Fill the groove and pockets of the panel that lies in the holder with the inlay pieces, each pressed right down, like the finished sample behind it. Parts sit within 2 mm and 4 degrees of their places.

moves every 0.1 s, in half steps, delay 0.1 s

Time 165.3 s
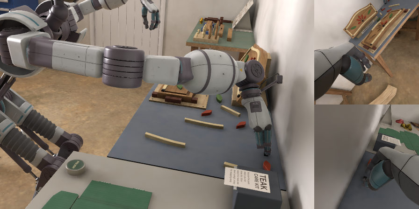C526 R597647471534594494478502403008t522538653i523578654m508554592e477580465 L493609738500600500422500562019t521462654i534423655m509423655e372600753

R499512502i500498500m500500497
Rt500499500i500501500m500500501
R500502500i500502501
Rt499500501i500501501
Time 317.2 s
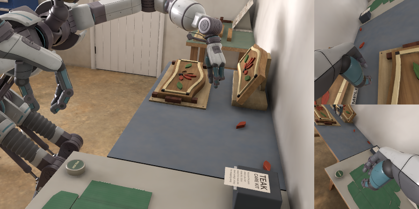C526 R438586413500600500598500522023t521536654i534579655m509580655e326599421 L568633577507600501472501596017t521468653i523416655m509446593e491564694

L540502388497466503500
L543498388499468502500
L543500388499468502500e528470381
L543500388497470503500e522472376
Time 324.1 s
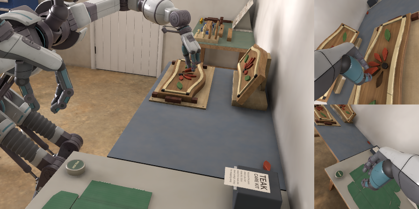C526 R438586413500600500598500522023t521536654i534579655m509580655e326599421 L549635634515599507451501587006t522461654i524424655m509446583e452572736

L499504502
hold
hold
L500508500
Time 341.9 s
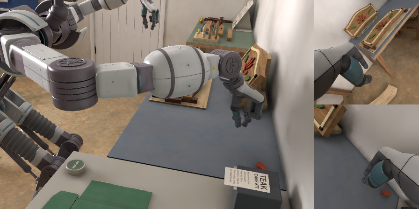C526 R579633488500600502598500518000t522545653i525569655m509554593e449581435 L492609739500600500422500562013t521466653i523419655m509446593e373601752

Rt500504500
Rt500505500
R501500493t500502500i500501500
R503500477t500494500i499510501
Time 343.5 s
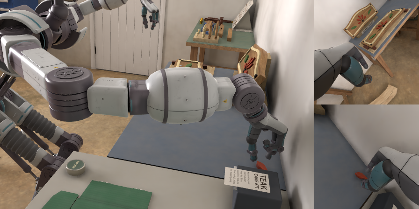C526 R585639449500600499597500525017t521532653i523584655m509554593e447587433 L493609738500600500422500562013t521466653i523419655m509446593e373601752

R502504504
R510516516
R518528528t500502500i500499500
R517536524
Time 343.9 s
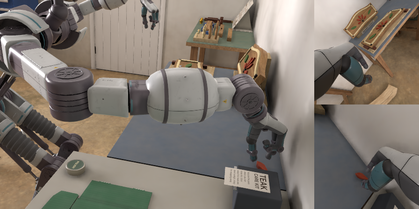C526 R585640450501600499597500525017t521532653i523584655m509554593e448588434 L492609738500600500422500562013t521466653i523419655m509446593e373601752

R507538511t500505499i500496499m500500497
R502532501t500501500i500498500m499500500
R500524500t500502500m500500499e500504500
R500514500t500498501i500502501m500500502
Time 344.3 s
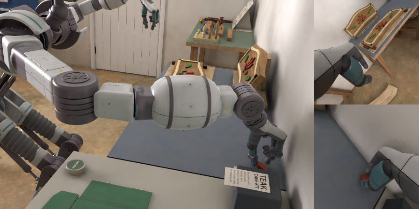C526 R587648453500600499597500525012t521536653i523581654m509554591e450591435 L493609738500600500422500562013t521466653i523419655m509446593e373601752

Rt500501500i500499500m500500501
Rt500499500i500501500
Rt500502500i500499500
Rt500505500i500496500
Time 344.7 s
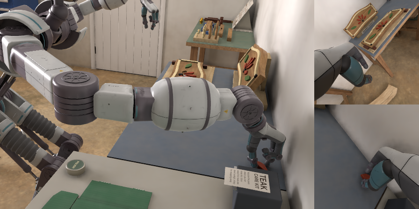C526 R587650453501600499597499525012t521535653i523582654m508554593e450591435 L492609738500600500422500562013t521466653i523419655m509446593e373601752

hold
Rt500505500i500496500
Rt500504500i501495500
Rt500504500i501495500
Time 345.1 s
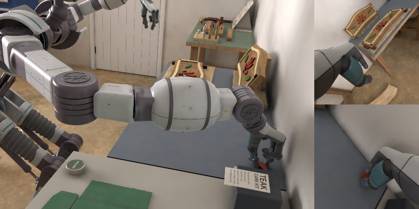C526 R588649454501600499597499525006t521540653i523579655m508554593e450591435 L492609738500600500422500562013t521466653i523419655m509446593e373601752

Rt500501500i500498500
Rt500504498i500495498m500500498
Rm500499496
R500502500t500506498i501493498
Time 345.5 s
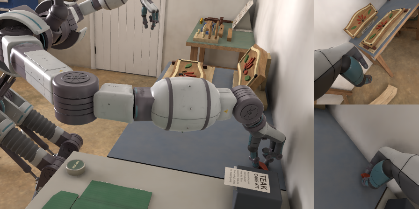C526 R588649454501600499597499525005t521541653i523578655m508554592e450591435 L492609738500600500422500562013t521466653i523419655m509446593e373601752

R500500500i501494499m500500496
Rt501506499m500500496
Rt501504500i501496500
R500500500i500496499m500501497
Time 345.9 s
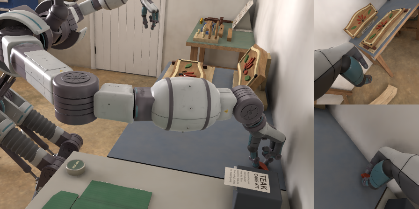C526 R587649453501600499597500525004t521541653i524577655m508554587e450591435 L492609738500600500422500562013t521466653i523419655m509446593e373601752

hold
R500500500t501505499m500501499
R500494500
R500486500
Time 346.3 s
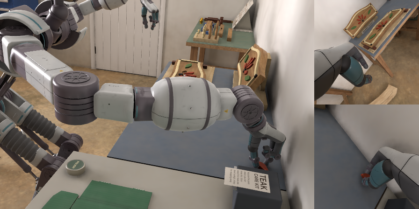C526 R587649453501600499597500525005t521541654i523577655m508555585e450591435 L493609738500600500422500562013t521466653i523419655m509446593e373601752

R500476500
R499466502
R496444515500502500500
R491428536500504500500e495464496
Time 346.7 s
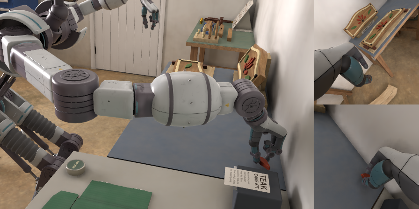C526 R587643454501600499597500525005t521541654i523577655m508555585e450589435 L493609738500600500422500562013t521466653i523419655m509446593e373601752

R482444573500506500500e494464495
R475472603502508501500e495476496
R473494618503510503500e496484499
R473500618503512503500e506486505
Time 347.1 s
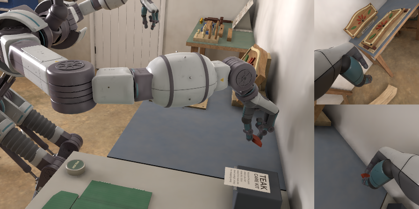C526 R583633472500600500598499520005t521541654i523577655m508555585e448583434 L492609739500600500422500562013t521466653i523419655m509446593e373601752

R473500618502512501500e512486510
R472500619503512500500e515490513
R471500621504512501500t502506499i501495499e523490519
R471500621504514501500e531492525
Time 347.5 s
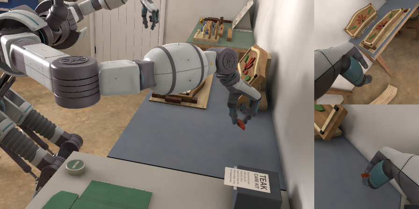C526 R577633498500600502599499511005t521541654i523577655m508555585e450580436 L493609738500600500422500562013t521466653i523419655m509446593e373601752

R473500621504514501500m500500499e533488529
R473500621504514501500t500505498e539490535
R472500619504514501500e542490540 Le503502500
R470504618503514503500e544496544
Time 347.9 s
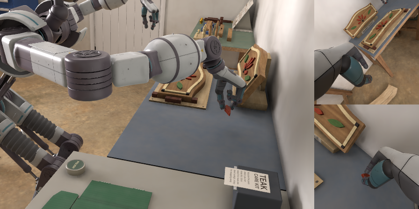C526 R570634524500600506600500500004t522542653i524577655m508555584e457578442 L492610738500600500422500562013t521466653i523419655m509446593e373601752

R473496621503516500500e548488552
R471506621504516501500e551494557
R471500621504514501500e552494563
R472500619503514500500e554490573
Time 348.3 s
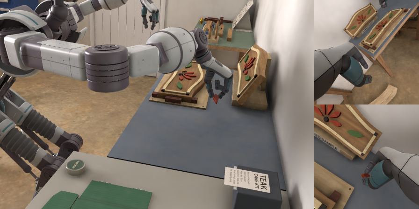C526 R564634551501600509599501489004t522542653i524577655m508555584e468576453 L492609738500600500422500562013t521466653i523419655m509446593e373601752

R472500619503516500500e553490577
R471502621503516500500e552496582
R471500621503514500500e550494587
R471500621503514500500e548494593
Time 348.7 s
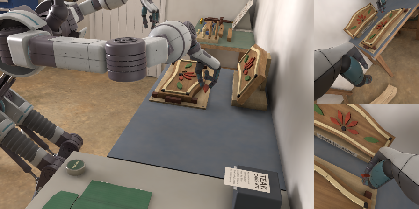C526 R558634577502599512597501477004t522542653i524577655m508555584e479575469 L493609738500600501422500562013t521466653i523419655m509446593e373601752

R471500621503514500500e546496602
R471500621501512498500e542498607
R471500621503512497500e536498607
R471502621504512498500e531500611
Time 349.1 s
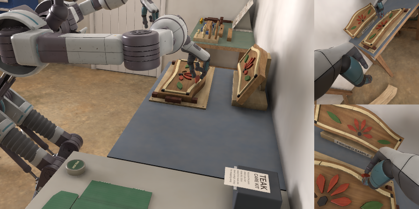C526 R551634603504599514595501467004t522542653i524577655m508555584e489574491 L493609738500600501422500562013t521466653i523419655m509446593e373601752

R472500619503512500500e525500614
R472500619501510498500e520502617
R471504614501508498500e514506612
R474506601501508498500e507506599
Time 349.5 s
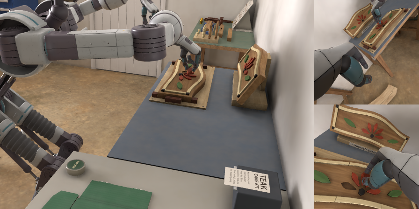C526 R545634629506599515591501459004t522542653i524577655m508555584e494574516 L493609738500600501422500562013t521466653i523419655m509446593e373601752

R483512569e503506569
R492512535501502498500
R498510512
R499504504t501504500
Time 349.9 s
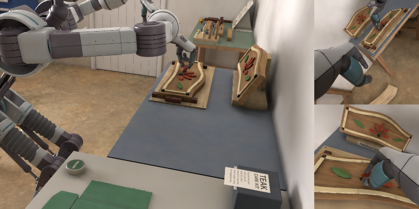C526 R542636642506599516590501456004t522542653i524577655m508555584e495576532 L492609739500600500422500562013t521466653i523419655m509446593e373601752

hold
Rm500500501
Rt501504499i500496499
hold
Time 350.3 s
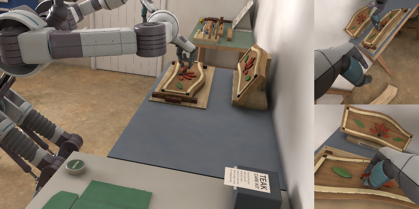C526 R542636643507598516590501457004t522542654i524577655m508555584e495576532 L492609738500600500422500562013t521466653i523419655m509446593e373601752

hold
R502506504495502503500
R501512508488502505500
R500512510
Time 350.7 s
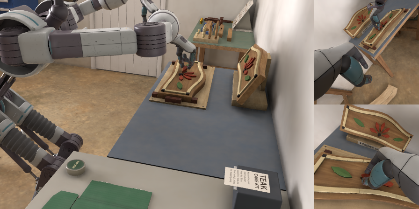C526 R542637643505599513590501456004t522542654i523577655m508555585e495576534 L492609738500600501422500562013t521466653i523419655m509446593e373601752

R499508504
R499506494
R498504493500500500500
R498502493
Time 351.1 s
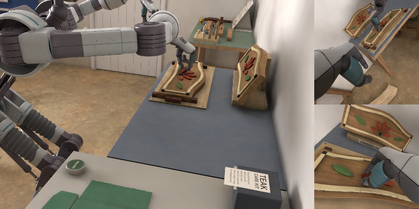C526 R542639643504599511590501456004t522542654i523577655m508555585e495577537 L493609738500600500422500562013t521466653i523419655m509446593e373601752

R498500496
hold
hold
Rt500503499i500497499
Rt500501500i500499500
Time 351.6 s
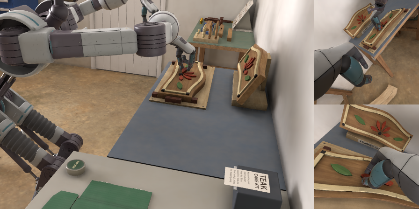C526 R542639642504599511590501456004t522542654i523577655m508555585e495577536 L493609738500600500422500562013t521466653i523419655m509446593e373601752

Rt500499500i500501500
hold
Rt500499500i500501500
Rt500499500i500501500
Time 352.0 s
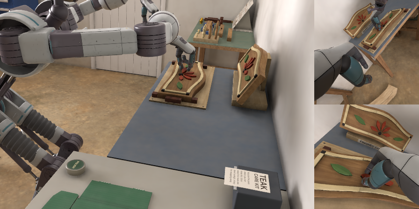C526 R542639643504599510590501456006t522540654i523578655m508555585e495577536 L493609738500600500422500562013t521466653i523419655m509446593e373601752

Rt500497500i499503500
Rt500493500i499505500m500500502
Rt500494500i499504500m500499504
Ri500501500m500498505
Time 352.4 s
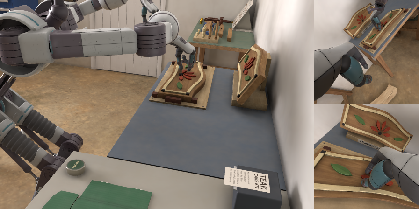C526 R542639643504599511590501456012t522536654i523582655m509555586e495577536 L493609738500600500422500562013t521466653i523419655m509446593e373601752

Rm500499504
Rm500500503
R500498500t500500499m500501502
R500488500m500501502
R494478501m500501502
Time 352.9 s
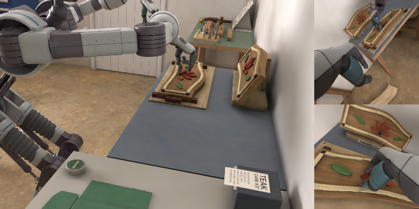C526 R542639643504599511590501456014t522534654i523582655m509554591e495577536 L493609738500600500422500562013t521466653i523419655m509446593e373601752

R476484504e499488502
R458498507m500500501e499492504
R466512506e500504503
R487518503e500506503
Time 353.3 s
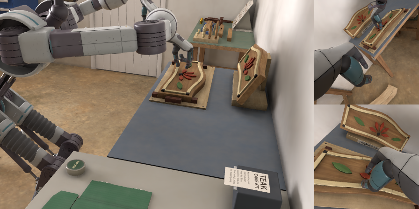C526 R537636643505599511590501456014t522534653i523582655m509555593e495575536 L492609738500600500422500562013t521466653i523419655m509446593e373601752

R500516500e500504503
Re500502503
Ri500501500
hold
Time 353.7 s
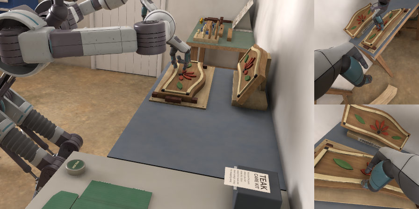C526 R535638644505599511590500456014t522534653i523581655m509554593e495575536 L492609738500600500422500562013t521466653i523419655m509446593e373601752

R500502500
R500490497
R499476489
R490464458499498502500
R481462422499496502500e496472419
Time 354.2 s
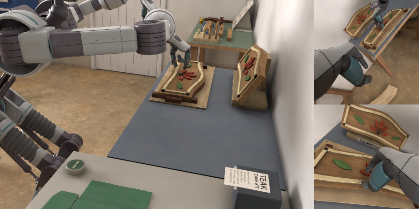C526 R535636643504599511590501456014t522534653i523582655m509554593e495574535 L493609739500600500422500562013t521466653i523419655m509446593e373601752

R475466394500494500500e492474387
R471472383499492502500e487484378
R471476381497492503500e479486374
R473476382497492503500e471482378
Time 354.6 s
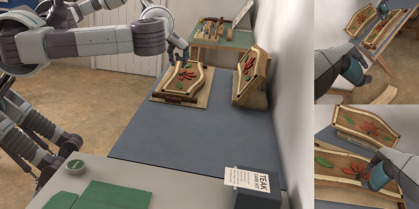C526 R530629622504599510592500460014t522534653i523582655m509554593e493570513 L492609738500600500422500562013t521466653i523419655m509446593e373601752

R471476381497492503500e464486377
R470478379496492502500e457488376
R470478379497492500500e448490377
R471476381499490502500e438490377
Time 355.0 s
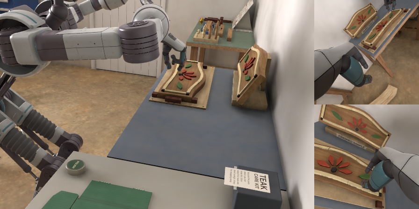C526 R524624597503600509594500465014t522534653i523582655m509554593e486567486 L492609738500600500422500562013t521466653i523419655m509446593e373601752

R471478381497490503500e433498380
R470476379497490503500e422498384
R467476382497490503500e413500385
R466476381496490502500e405504389
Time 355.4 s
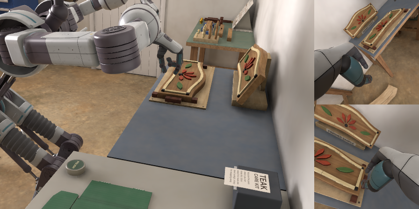C526 R517619571502600508596500473014t522534653i523582655m509554593e471566460 L493609738500600500422500562013t521466653i523419655m509446593e373601752

R463478384497490503500e397506395
R460476385499490502500e388512400
R459476386499490502500e378510405
R457478385497488503500
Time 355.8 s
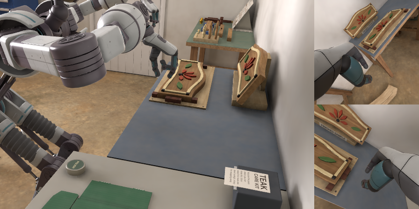C526 R509613545502600507598500480014t522534653i523582655m509554593e449567436 L493609738500600500422500562013t521466653i523419655m509446593e373601752

R455476388496488502500
R452478388497490500500
R451478390499490502500e358524443
R448478390499488502500e353522455
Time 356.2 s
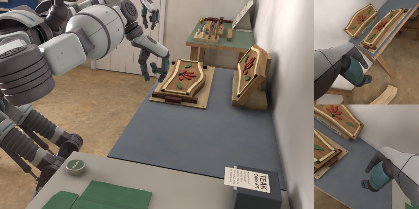C526 R500608521501600505599499489014t522534653i523582655m509554593e420572419 L493609738500600500422500562013t521466653i523419655m509446593e373601752

R447478392499488502500e354530463
R443478393499490502500e360534475
R443478393499490502500
R440478394499490502500
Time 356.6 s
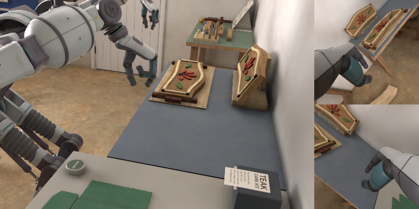C526 R488603497501600504600499497014t522534653i523582655m509554593e388579410 L492609738500600500422500562013t521466653i523419655m509446593e373601752

R439478395499490502500
R436478398499490502500
R436478398497490500500e393536513
R436478398497490500500e405538518
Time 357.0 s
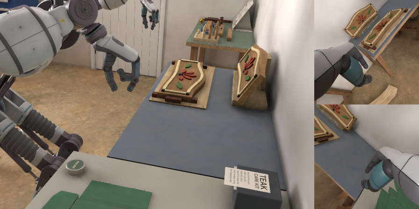C526 R474599474501600503600499505014t522534653i523582655m509554593e359586411 L492609738500600500422500562013t521466653i523419655m509446593e373601752

R436478398499490502500e420536522
R434478397499490502500e430532523
R434478397499492502500e438530522
R436478398499492502500e449522521
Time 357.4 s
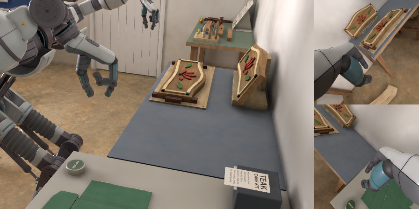C526 R460594451502600501599498512014t522534653i523582655m509554593e340595415 L492609738500600500422500562013t521466653i523419655m509446593e373601752

R437478397499492502500e459518518
R439478398497492500500e470516514
R442480403497494503500e469502513
R448482416497496503500e473490511
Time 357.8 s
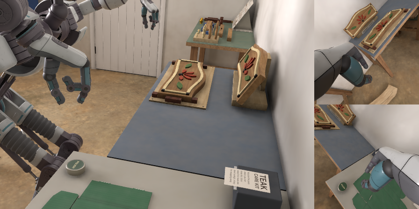C526 R446589428502600501598498518014t522534653i523582655m509554593e329600420 L492609738500600500422500562013t521466653i523419655m509446593e373601752

R463486438499496502500
R476492463499498502500
R491494482
hold
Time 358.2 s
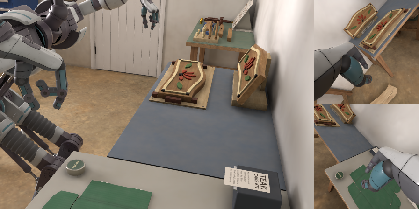C526 R437586414502600500598498521014t522534653i523582655m509554593e324599422 L492609738500600500422500562013t521466653i523419655m509446593e373601752

hold
hold
hold
hold
